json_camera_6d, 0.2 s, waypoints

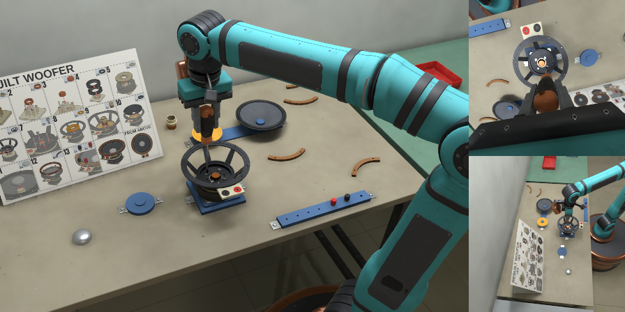R -65 -73 1114, -2 75 66, -91 26 -32, 33. Camera 901, 3 -75 -66
{"arm": {"position": [-0.065, -0.073, 1.114], "rotation": [0.411, 0.608, -0.679, -0.911, 0.260, -0.319], "gripper": 0.033}}

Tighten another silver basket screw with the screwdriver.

{"arm": {"position": [-0.066, -0.080, 1.110], "rotation": [0.652, 0.501, -0.568, -0.758, 0.421, -0.498], "gripper": 0.023}}
